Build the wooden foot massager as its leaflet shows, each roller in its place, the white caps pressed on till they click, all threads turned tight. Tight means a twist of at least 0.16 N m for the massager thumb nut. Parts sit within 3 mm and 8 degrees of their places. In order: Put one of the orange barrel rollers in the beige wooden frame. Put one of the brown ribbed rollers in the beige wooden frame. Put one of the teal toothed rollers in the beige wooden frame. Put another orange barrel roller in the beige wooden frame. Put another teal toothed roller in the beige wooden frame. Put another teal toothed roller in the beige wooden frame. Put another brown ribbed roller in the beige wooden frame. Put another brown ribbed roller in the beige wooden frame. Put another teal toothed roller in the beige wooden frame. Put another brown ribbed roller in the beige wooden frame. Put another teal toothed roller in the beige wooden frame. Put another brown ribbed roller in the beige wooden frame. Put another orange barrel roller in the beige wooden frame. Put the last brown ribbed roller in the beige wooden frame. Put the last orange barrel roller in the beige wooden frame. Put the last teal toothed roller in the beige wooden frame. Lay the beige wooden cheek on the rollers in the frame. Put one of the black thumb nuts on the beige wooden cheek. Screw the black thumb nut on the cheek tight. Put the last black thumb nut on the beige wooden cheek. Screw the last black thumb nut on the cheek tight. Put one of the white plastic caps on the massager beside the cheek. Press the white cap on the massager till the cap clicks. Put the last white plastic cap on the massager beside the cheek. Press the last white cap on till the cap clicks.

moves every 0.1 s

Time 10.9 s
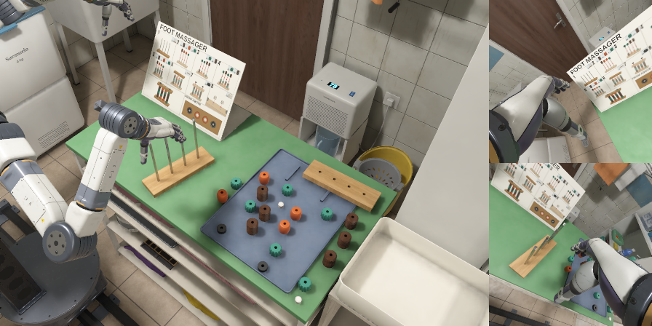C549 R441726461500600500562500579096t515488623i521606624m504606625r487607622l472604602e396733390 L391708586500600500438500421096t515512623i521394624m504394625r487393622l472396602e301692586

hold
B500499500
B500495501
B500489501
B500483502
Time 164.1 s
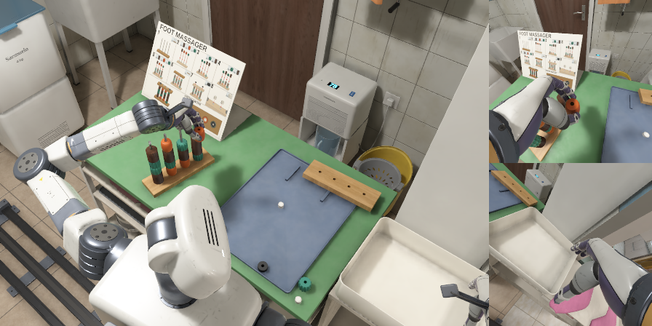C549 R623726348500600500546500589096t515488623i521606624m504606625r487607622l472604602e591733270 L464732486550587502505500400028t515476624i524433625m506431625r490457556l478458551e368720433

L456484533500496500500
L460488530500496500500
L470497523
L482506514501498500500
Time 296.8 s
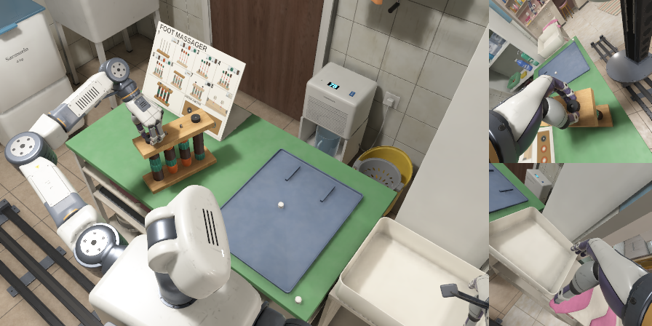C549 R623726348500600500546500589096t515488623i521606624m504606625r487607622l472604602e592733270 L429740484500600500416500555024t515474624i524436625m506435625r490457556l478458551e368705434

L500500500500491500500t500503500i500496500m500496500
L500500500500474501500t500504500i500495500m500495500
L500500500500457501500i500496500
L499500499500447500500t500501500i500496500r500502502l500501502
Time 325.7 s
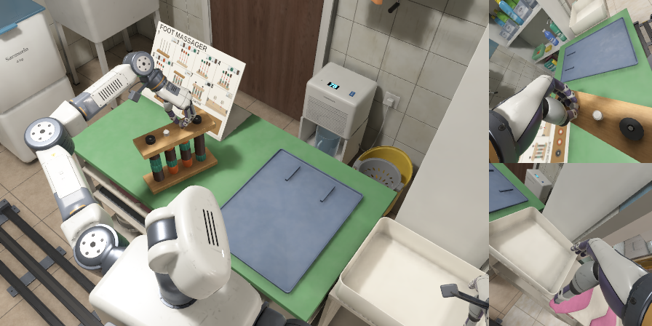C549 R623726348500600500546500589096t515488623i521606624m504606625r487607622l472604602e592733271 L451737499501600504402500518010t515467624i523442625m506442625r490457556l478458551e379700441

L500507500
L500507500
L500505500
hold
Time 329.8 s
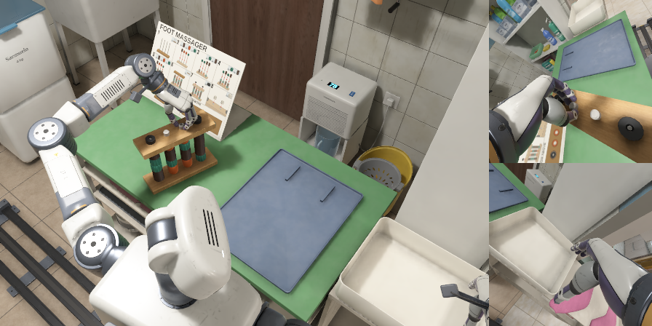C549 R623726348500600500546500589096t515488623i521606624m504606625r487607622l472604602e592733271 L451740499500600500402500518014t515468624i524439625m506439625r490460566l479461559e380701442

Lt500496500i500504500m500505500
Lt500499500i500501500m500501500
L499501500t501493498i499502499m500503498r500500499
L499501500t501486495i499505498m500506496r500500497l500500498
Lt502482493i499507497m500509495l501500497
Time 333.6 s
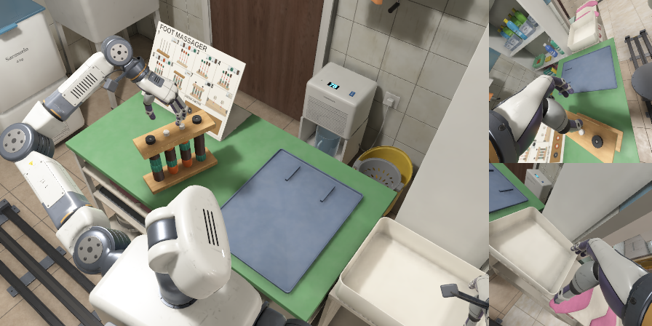C549 R623726348500600500546500589096t515488623i521606624m504606625r487607622l472604602e592733271 L446709474500600500402500518060t515491624i524416625m506416625r490460566l479461560e369696433

done
